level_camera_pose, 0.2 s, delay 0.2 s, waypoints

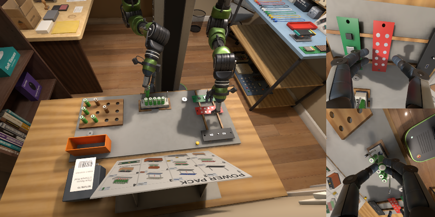R -56 551 488, -12 98 -15, 30 18 94, 9, tips 0 -13 145, 12 13 147, -12 14 147. L 272 626 430, -1 100 2, 12 2 -99, 52, tips 0 35 146, 12 -34 147, -12 -34 147. Base. Camera 688, 3 84 55, 100 -3 0
R486638372488598485530518594009t500500500i500500500m500500500 L568656357499600502512502401052t500500500i500500500m500500500 B500500500

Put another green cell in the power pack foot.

R485644370488598485530518594000t500505498i500495498m500496499 L568657358499600502512502401053t500501500i500499500m500499500 B501499500
